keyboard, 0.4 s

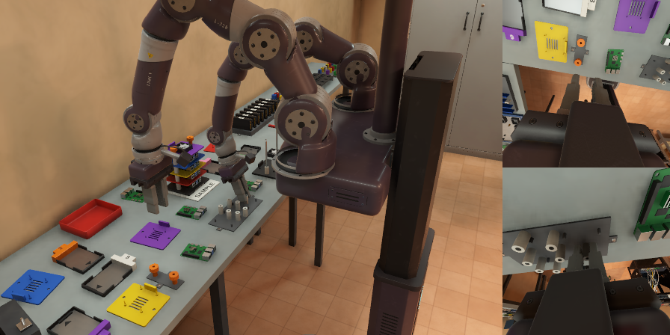R -50 725 1164, 30 94 -16, 44 1 90, 13. L -241 538 838, 0 100 0, 47 0 88, 24. Base. Camera 1604, -2 47 88, 100 4 0

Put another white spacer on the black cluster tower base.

R> r34 w1 x13
